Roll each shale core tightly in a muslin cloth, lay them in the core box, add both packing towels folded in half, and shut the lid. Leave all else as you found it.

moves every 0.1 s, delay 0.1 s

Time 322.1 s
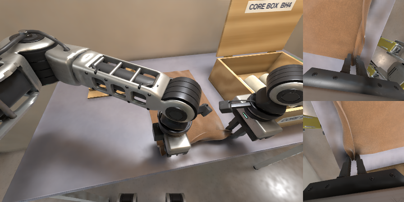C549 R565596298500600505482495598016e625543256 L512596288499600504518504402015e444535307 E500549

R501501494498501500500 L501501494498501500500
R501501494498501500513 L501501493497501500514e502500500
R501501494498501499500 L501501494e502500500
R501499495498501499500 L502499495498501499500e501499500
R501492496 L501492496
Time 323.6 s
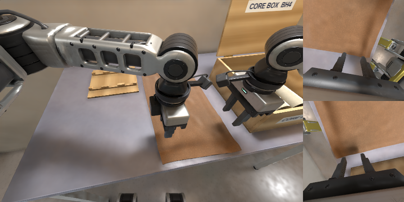C549 R560583309500600501484499599044e619543270 L510583299500600499516499401044e438528307 E500549

R494498518 L496498519
R496499509 L499499510
R499500503 L500500503
hold
hold
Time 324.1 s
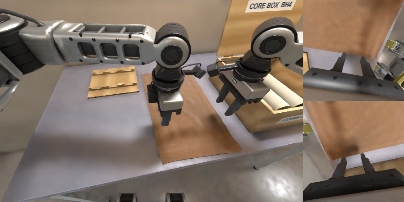C549 R558582314501600501484499599044e617543274 L509582304500600500516500401044e436528307 E500549

R498502507 L499502507
R495504515 L499505516
R491508523 L498508526
R489510528 L497510532
R488512532500501501500 L497512536
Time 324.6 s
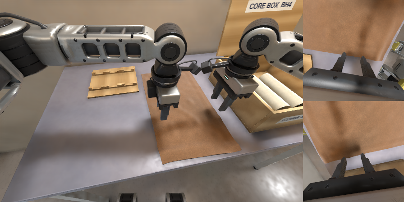C549 R555585322500600500484500599044e611546280 L508585314500600499516499401044e436530307 E500549

R488513533 L497513537501501500500
R490514529 L497514532
R492513522500500500500 L498513525
R495513514 L499513515e503504500
R498513507 L500513507e502503500
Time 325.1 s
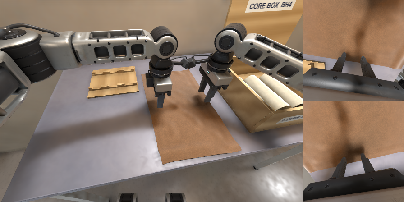C549 R550593336500600500485500599044e603549288 L507593329500600500515500401044e438534307 E500549

R500512502 L500512502
R499512500 L500512501
R500511500 L500511500
R500510500 L500509500
R500507500500501500500 L500506500
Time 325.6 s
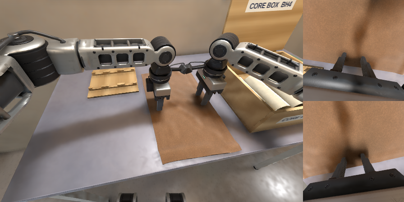C549 R550598337500600500485500599044e602551287 L507598330500600500515500401044e438536307 E500549

R500504500 L500505500
R500502500
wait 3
R500501500
R500502500 L500502500
hold
R500503500 L500503500
hold
R500503500 L500503500
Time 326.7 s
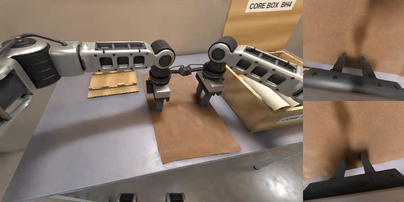C549 R550600337500600500486500599044e602552287 L507600330500600501515500401044e439537307 E500549

R500504500500500500493 L500504500500500500493
hold
L500503500
hold
R500503500499500500493 L500504500500500501493
hold
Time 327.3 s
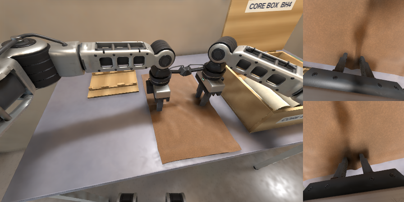C549 R550600337500600500486500599030e602552287 L507600330500600501515501401031e439537307 E500549

R501503500500500500494 L500503500499500500494
hold
R501503500500500500493 L500504501500500500493
hold
R500503500500500500494 L500504500500500500493
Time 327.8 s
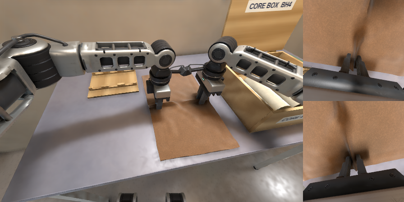C549 R550600337500600500485500599018e602552287 L507600330500600500515500401018e439537307 E500549

hold
R500504500500500500495 L500503500500500500496
hold
R501503500 L499504500
hold
hold
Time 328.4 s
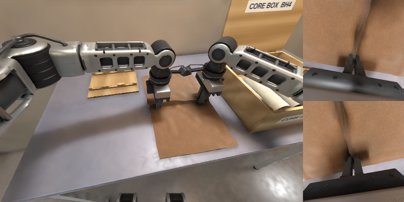C549 R550600337499600501485499599007e602552287 L507600330500600501515501401008e439537307 E500549

hold
hold
hold
hold
hold
hold
hold
hold
R500502500
hold
R500503500
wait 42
R500502500 L500502500
R500500500 L500501501
R500497500 L500498501
R500494500 L500494500
R500489501 L500489500500500500495
R500486500 L500486500
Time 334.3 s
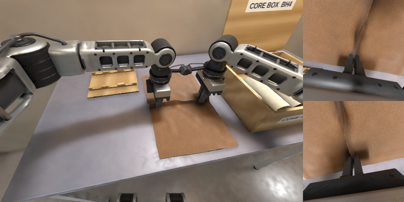C549 R550598336500600500485500599006e602551287 L507598330500600500515500401007e439536307 E500549

R499484500 L500484500
R500483500 L500483500
R499482500 L500481501501500500500
R500480501502500500500 L500480501502500501500
R500477501504500501500 L500477500504500501500
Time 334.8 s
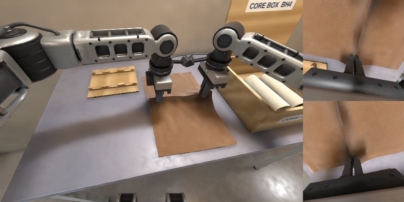C549 R550589337500600501485499599006e602547288 L507589330500600501515501401004e438531307 E500549

R500474500505500501500 L500474500505500501500
R500471500506499501500 L500471500506500501500
R500469501506499501500e505482499 L500469500506500501500e500478498
R501467501506500501500e506477499 L500466500506500501500
R500465500506500501500e505477499 L500465500506500501500
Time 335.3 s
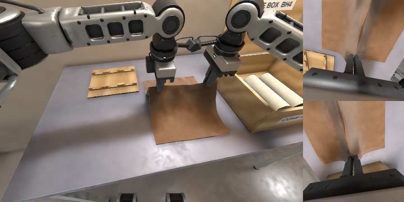C549 R550573337498599511485489598006e605539288 L507573330498599511515511402004e438521306 E500549

R500464500506500501500e505476498 L500465499506500501500
R500464500506500501500e503476499 L501464499506500501500
R500464499506500501500e502478498 L501464499507499501500
R500465499506500501500e502477497 L500465500507499501500
R500466500507499501500e504479495 L500466500507500502500
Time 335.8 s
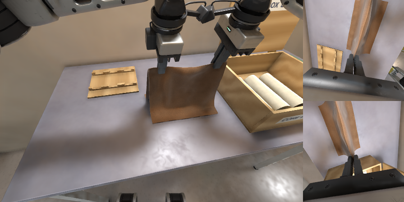C549 R550554337496597522485477596006e607528287 L507554330496597523516523404004e439510304 E500549

R500467501508499501500 L500467500508500502500
R500466501509499502500 L501466500509499502500e503476491
R500467500509500502500 L500467499510499502500e502471487
R500467500509500501500 L500467499510499501500e502471486
R499467501509499501500 L500467500510500501500
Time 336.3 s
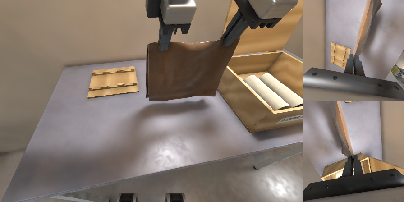C549 R550537337493593536485464592006e608521285 L507537330493593536516537408004e440499300 E500549

R499467501510499502500 L500467500509500502500e503478487
R500467501510499502500 L500467500509499502500e503473483
R500470500509499501500 L500470499509499502500e503476484
R500474500507500501500 L500474499508499501500e503483488
R500481501505500501500 L500480500506500501500
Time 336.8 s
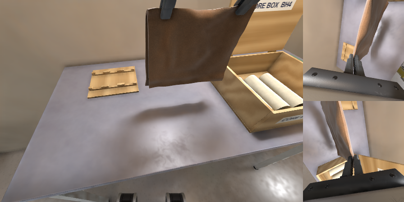C549 R550520337490585551484448584006e608515284 L507520329490585551515552416004e442486292 E500549

R500487501504500501500 L500486500504500501500
R500493500 L500493500
L500498500501500500500
hold
hold
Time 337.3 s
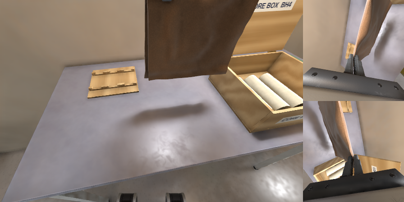C549 R550514337489582556485443581006e608513283 L507514329489582557515558420004e443483290 E500549

hold
hold
hold
hold
hold
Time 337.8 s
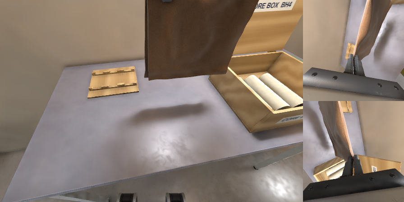C549 R550514337489582556485443581006e608513283 L507514329489582556515558420004e443483290 E500549

hold
hold
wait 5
B500500498
B499500492
B499500484
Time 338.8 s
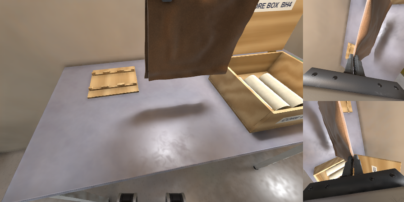C549 R550514337489582556485443581006e608513283 L507514329489582556515558420004e443483290 E500549

B498500476
L501500500 B497500469
B497500463
R501499499 B497500456
R501500500 B496500449
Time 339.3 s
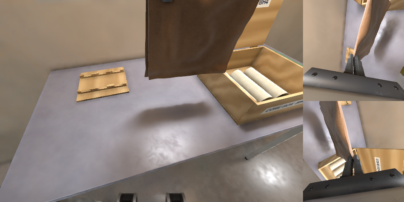C549 R550514337489582556485443581006e608513283 L507514329489582556515558420004e443483290 E500549

L501500500 B495500443
L501499499 B494501438
B494501434
B494500429
R501500500 B494500425
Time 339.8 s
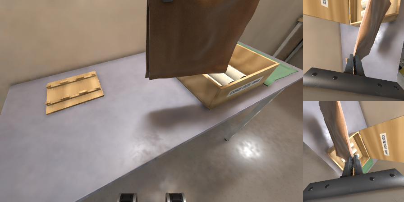C549 R550514337489582556485443581006e608513283 L507514329489582557515558420004e443483290 E500549

R502500500500500500495 L501500500500501500500 B494500422
B494501420
B493501418
B493501416
B493500415
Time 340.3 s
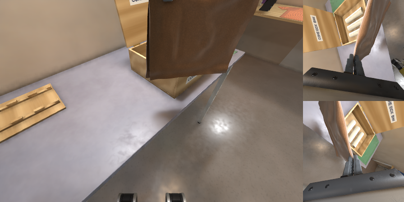C549 R550514337489582556485443581004e610513279 L507514329489582557515558420004e445483291 E500549

B493500416
B493500417
B493501419
B493501421
R499500499500501500500 B494501424
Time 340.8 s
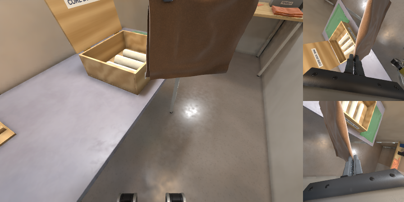C549 R550514337489582556485443581004e610513279 L507514329489582557515558420004e445483291 E500549

B494500427
B494500431
B495500436
B495500441
R499500501 B496500447
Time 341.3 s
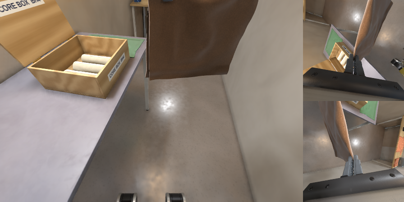C549 R550514337489582556486443581004e609513281 L507514329489582557515558420004e444483291 E500549

B496501453
B497501460
R499500500500500500500 L499500500 B497500467
L499500500 B498500474
R500500501 B498500481
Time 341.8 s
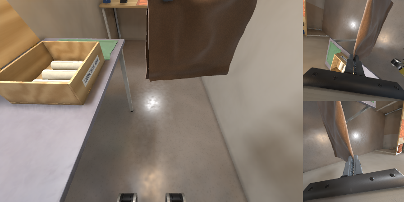C549 R550514337489582556485443581004e608513282 L507514329489582557515558420004e443483290 E500549

B499500488
L499500500
R499500500 B504500499
R499500500 B511500500
B518500500
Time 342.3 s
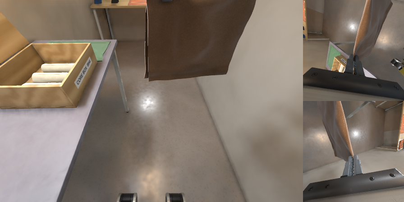C549 R550514337489582556485443581004e608513284 L507513329489582557515558420004e442483290 E500549

B525500500
B532500500
B539500500
B544500500
B550500500
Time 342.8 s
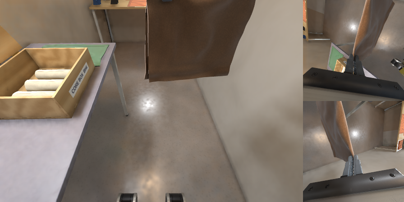C549 R550514337489582556485443581004e608513286 L507514329490582557515558420004e442483293 E500549

B555500500
B559500499
B563500499
B566500500
B569500500
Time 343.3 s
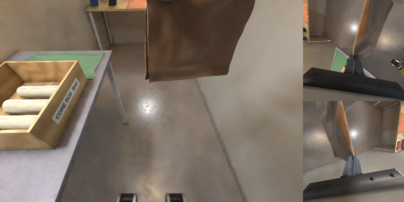C549 R550514337489582556485443581004e608513287 L507514329489582557515558420004e442483294 E500549

B571500500
B572500500
B573500500
B573500500
B571500500
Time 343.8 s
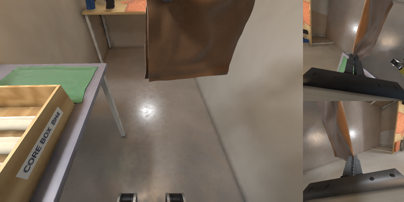C549 R550514337489582556485443581004e608513287 L507514329490582557515558420004e442483294 E500549

B569500499
B567500499
B565500500
B561500500
B557500500
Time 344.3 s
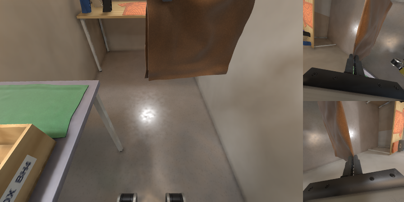C549 R550514337489582556485443581004e608513286 L507514329490582557515558420004e442483293 E500549

B552500500
B546500500
B540500500
B534500500
B528500500
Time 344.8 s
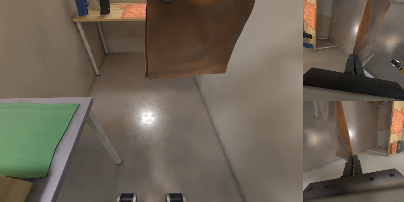C549 R550514337489582556485443581004e608513285 L507514329490582557515558420004e442483291 E500549

B521500500
B514500500
hold
B501500502
B500500506
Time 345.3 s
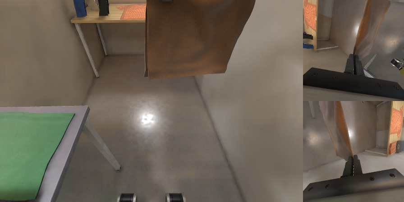C549 R550514337489582556485443581004e608513283 L507514329490582557515558420004e442483290 E500549

B501500513
B501500519
B501500525
L499500500500499500500 B501500531
L499500500 B502500537
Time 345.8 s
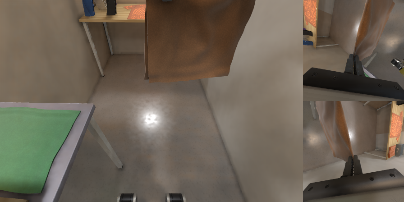C549 R550514337489582556485443581004e607513285 L507514329489582557515558420004e442483289 E500549

R499500501 B502500543
R499500501500499500500 B502500548
B502500553
L499500500 B502500558
B502500563
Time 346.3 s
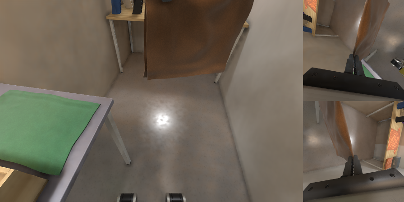C549 R550514337489582556485443581004e606513286 L507514329489582557515558420004e441483289 E500549

R499500500 B502500567
B502500570
B502500573
B503500576
B503500579
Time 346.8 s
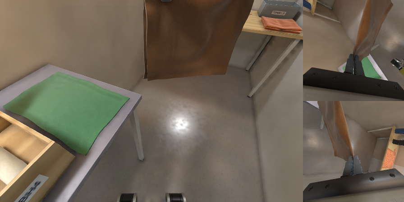C549 R549514338489582556485443581004e605513287 L507514329489582557515558420004e440483288 E500549

B503500582
B503500584
B503501584
B503501585
B503500586
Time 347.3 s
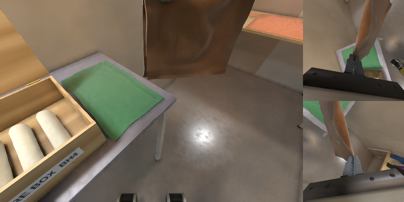C549 R549514338489582556485443581004e605513287 L507514329489582557515558420004e440483288 E500549

B503500586
B503500585
B503500584
B503500583
B503500581
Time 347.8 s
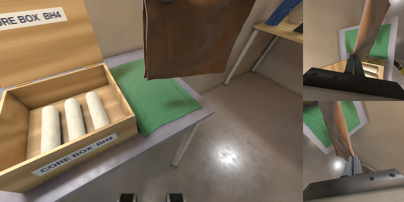C549 R549514338489582556485443581004e607513284 L507514329489582557515558420004e442483290 E500549

B502501578
B502501576
B503500573
B503500569
B502500565
